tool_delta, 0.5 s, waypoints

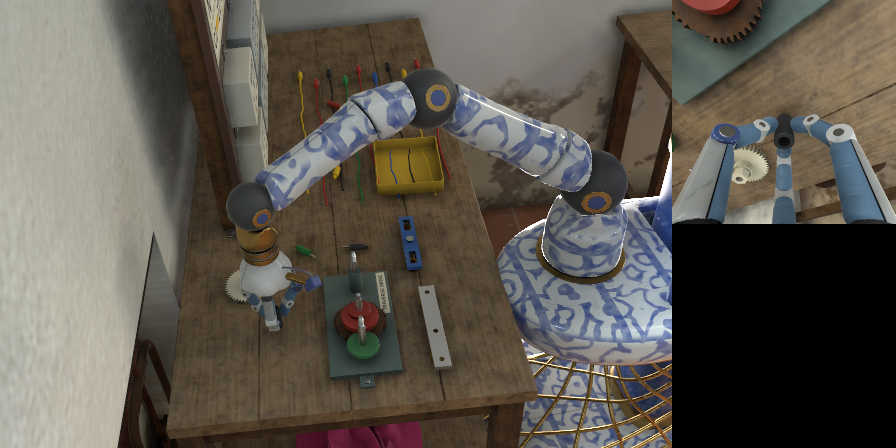R -188 989 871, 0 100 1, -83 1 -55, 17, tips 0 -16 146, 15 9 146, -14 8 146. Base. Camera 1037, -6 67 74, 100 8 0

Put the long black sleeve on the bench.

R498502517499501500505t500497500i503501500m498502500 B500500500
